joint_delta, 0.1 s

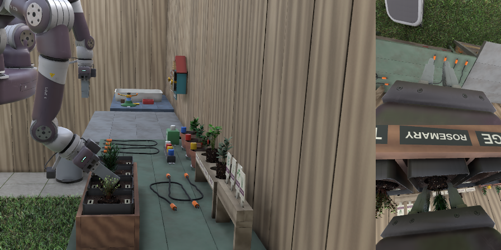R joints 40 49 46 98 -48 -58 -13, 413 -299 132, 73 21 -65, -27 96 0, 45. L joints 51 16 35 103 0 25 -51, 273 451 263, 0 0 -100, 0 100 0, 24. Torso joints 872. Base. Camera 454 -1405 495, 15 97 -19, 99 -14 4

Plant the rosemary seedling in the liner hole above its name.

R499515501486504499497499 B500500500
